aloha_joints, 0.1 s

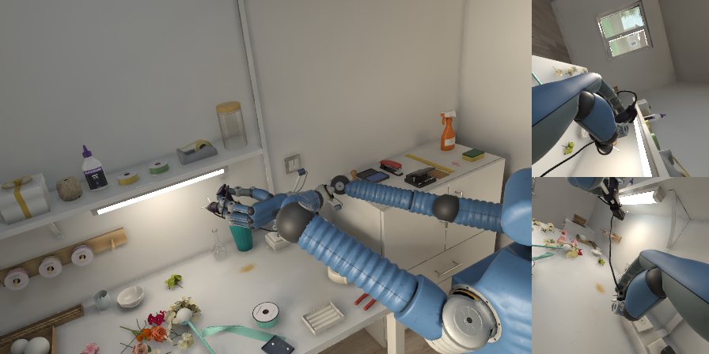R joints 80 -9 122 43 79 44 164, 857 322 134, 14 42 -89, 51 74 43, 28, tips 27 47 198, 37 100 199, 7 103 199, -22 97 194. L joints 129 32 41 94 38 116 40, 782 563 438, 76 60 24, 59 -80 14, 25, tips 28 -50 197, 37 -104 200, 7 -97 200, -22 -90 192. Torso joints 59. Camera -440 898 1082, 84 -34 -43, -44 -89 -15
[2.247, 0.559, 0.710, 1.649, 0.663, 2.028, 0.694, 0.16, 0.028, -0.050, 0.197, 0.037, -0.104, 0.200, 0.007, -0.097, 0.200, -0.022, -0.090, 0.192, 1.392, -0.164, 2.127, 0.753, 1.376, 0.762, 2.859, 0.18, 0.027, 0.047, 0.198, 0.037, 0.100, 0.199, 0.007, 0.103, 0.199, -0.022, 0.097, 0.194, 0.059]

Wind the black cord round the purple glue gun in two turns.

[2.264, 0.536, 0.728, 1.581, 0.805, 2.029, 0.871, 0.06, 0.030, -0.083, 0.185, 0.037, -0.081, 0.192, 0.008, -0.084, 0.194, -0.022, -0.088, 0.192, 1.379, -0.175, 2.130, 0.755, 1.393, 0.758, 2.870, 0.09, 0.027, 0.083, 0.186, 0.037, 0.079, 0.193, 0.007, 0.090, 0.194, -0.022, 0.097, 0.194, 0.059]
